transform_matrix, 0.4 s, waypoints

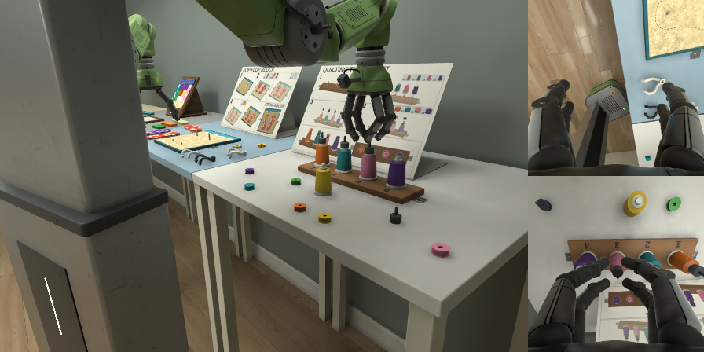R 432 -220 124, 0 -1 -100, 31 95 -1, 16, tips 19 -16 146, 18 16 147, -18 17 147, -18 -17 147. L 361 442 136, 0 0 -100, 86 -52 0, 126, tips 18 74 147, 18 -74 147, -18 -74 147, -18 74 147. Base. Camera -327 -481 297, 77 56 -32, 58 -82 -5
right matrix: -0.952 0.306 0.001 0.432 0.306 0.952 -0.006 -0.220 -0.003 -0.005 -1.000 0.124; gripper: 0.016; thumb: 0.019 -0.016 0.146; index: 0.018 0.016 0.147; middle: -0.018 0.017 0.147; ring: -0.018 -0.017 0.147
left matrix: 0.517 0.856 -0.002 0.361 0.856 -0.517 0.001 0.442 0.000 -0.002 -1.000 0.136; gripper: 0.126; thumb: 0.018 0.074 0.147; index: 0.018 -0.074 0.147; middle: -0.018 -0.074 0.147; ring: -0.018 0.074 0.147
base: 0.000 0.000 0.000

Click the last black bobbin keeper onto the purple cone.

right matrix: -0.996 0.087 -0.017 0.435 0.087 0.996 0.002 -0.276 0.018 0.000 -1.000 0.149; thumb: 0.019 -0.016 0.147; middle: -0.018 0.017 0.146; ring: -0.018 -0.016 0.147
left matrix: 0.517 0.856 -0.002 0.361 0.856 -0.517 0.000 0.442 -0.001 -0.002 -1.000 0.136
